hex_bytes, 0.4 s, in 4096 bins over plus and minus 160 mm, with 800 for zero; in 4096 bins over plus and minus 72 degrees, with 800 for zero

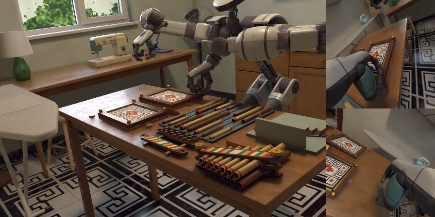R -136 288 1778, -1 100 -1, -83 -1 -56, 10, tips 24 37 133, 26 80 135, 9 54 93. L 134 433 1510, -1 100 0, 98 1 -20, 0, tips 23 -43 132, 32 -71 135, 8 -56 80. Base. Camera 1265, -3 31 95, 99 10 0

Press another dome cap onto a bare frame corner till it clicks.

800800800800800800EA78008008008008008008008008007FF801886800800800FFF800800800800800800800800800800800800
